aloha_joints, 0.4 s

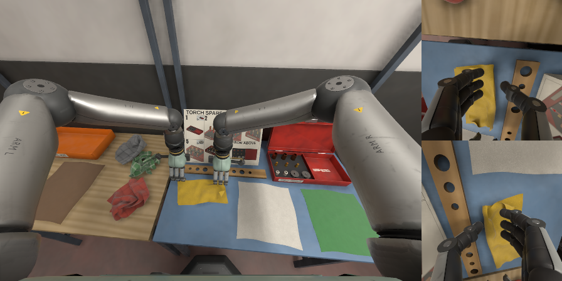R joints 102 11 -122 94 -61 17 -2, 487 -47 72, -13 0 -99, -99 10 13, 30, tips 0 -25 145, 23 23 147, 0 23 146, -23 23 147. L joints 103 23 -124 97 -64 15 -23, 503 146 73, -13 2 -99, 99 -8 -13, 30, tips 0 25 145, 23 -23 147, 0 -23 147, -23 -23 147. Torso joints 793. Base. Head 0 45. Camera 139 1 671, 70 0 -71, 0 -100 0
[1.799, 0.408, -2.158, 1.689, -1.117, 0.268, -0.407, 0.24, 0.000, 0.025, 0.145, 0.023, -0.023, 0.147, 0.000, -0.023, 0.147, -0.023, -0.023, 0.147, 1.787, 0.197, -2.127, 1.648, -1.060, 0.298, -0.041, 0.24, 0.000, -0.025, 0.145, 0.023, 0.023, 0.147, 0.000, 0.023, 0.146, -0.023, 0.023, 0.147, 0.793, 0.000, 0.000, 0.000, 0.000, 0.785]

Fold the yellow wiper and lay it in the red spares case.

[1.849, 0.479, -2.151, 1.839, -1.109, 0.186, -0.409, 0.24, 0.000, 0.025, 0.144, 0.023, -0.022, 0.147, 0.000, -0.023, 0.147, -0.023, -0.023, 0.147, 1.802, 0.276, -2.063, 1.835, -1.099, 0.180, 0.258, 0.24, 0.000, -0.025, 0.145, 0.023, 0.023, 0.147, 0.000, 0.023, 0.146, -0.023, 0.023, 0.147, 0.793, 0.000, 0.000, 0.000, 0.000, 0.785]
